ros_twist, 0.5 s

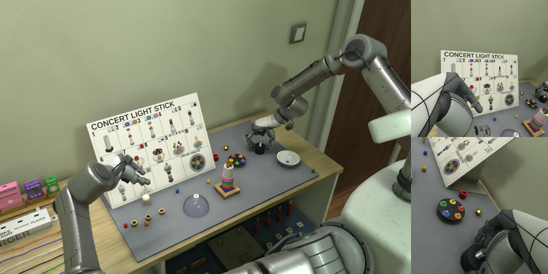R 706 -257 41, 0 0 -100, 81 59 0, 52, tips 13 17 134, 25 85 135, 7 85 135, -11 43 71. L 608 323 246, -11 -69 -71, -99 16 0, 13, tips 15 -30 134, 16 -71 135, 7 -47 80, -11 -43 71. Base. Camera -137 686 986, 64 -50 -59, -60 -80 3

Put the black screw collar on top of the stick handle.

right_twist: {linear: {x: -0.001, y: -0.001, z: -0.001}, angular: {x: 0.00, y: 0.00, z: 0.00}}
right_gripper: {position: 0.035}
right_thumb: {thumb_x: 0.003, thumb_y: 0.015, thumb_z: 0.000}
right_index: {index_x: 0.000, index_y: -0.018, index_z: 0.000}
right_middle: {middle_x: 0.000, middle_y: -0.019, middle_z: 0.000}
right_ring: {ring_x: 0.000, ring_y: 0.000, ring_z: 0.000}
left_twist: {linear: {x: 0.000, y: 0.000, z: 0.000}, angular: {x: 0.00, y: 0.00, z: 0.00}}
left_gripper: {position: 0.013}
left_thumb: {thumb_x: 0.000, thumb_y: 0.000, thumb_z: 0.000}
left_index: {index_x: 0.000, index_y: 0.000, index_z: 0.000}
left_middle: {middle_x: 0.000, middle_y: 0.000, middle_z: 0.000}
left_ring: {ring_x: 0.000, ring_y: 0.000, ring_z: 0.000}
cmd_vel: {linear: {x: 0.000, y: 0.000}, angular: {z: 0.000}}
